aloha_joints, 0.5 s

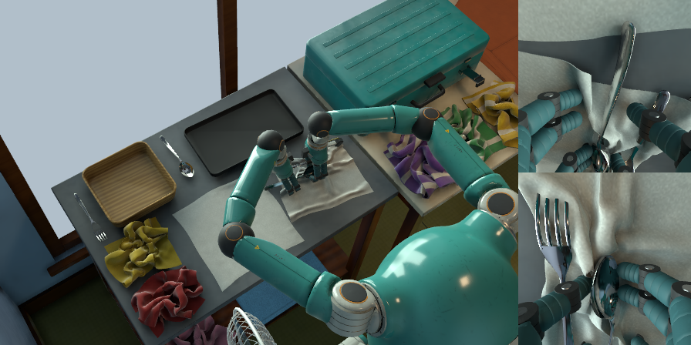R joints 110 36 -70 78 86 -91 -107, 559 -13 797, -2 1 -100, -99 13 2, 21, tips 0 -18 145, 12 19 146, -12 19 146. L joints 102 50 -64 83 -85 84 50, 567 74 799, -8 -25 -97, 99 -8 -6, 40, tips 0 29 145, 12 -28 147, -12 -28 147. Torso joints 354. Base. Camera -211 707 2466, 43 -29 -85, -53 -85 2
[1.778, 0.868, -1.111, 1.447, -1.485, 1.460, 0.872, 0.32, 0.000, 0.029, 0.145, 0.012, -0.028, 0.147, -0.012, -0.028, 0.147, 1.913, 0.625, -1.216, 1.361, 1.496, -1.595, -1.862, 0.16, 0.000, -0.018, 0.145, 0.012, 0.019, 0.146, -0.012, 0.019, 0.146, 0.354, 0.000, 0.000, 0.000]

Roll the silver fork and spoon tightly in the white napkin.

[1.772, 0.854, -1.119, 1.424, -1.481, 1.463, 0.860, 0.39, 0.000, 0.038, 0.146, 0.012, -0.029, 0.146, -0.012, -0.028, 0.147, 1.920, 0.627, -1.211, 1.359, 1.501, -1.604, -1.864, 0.16, 0.000, -0.018, 0.145, 0.012, 0.019, 0.146, -0.012, 0.019, 0.147, 0.354, 0.000, 0.000, 0.000]
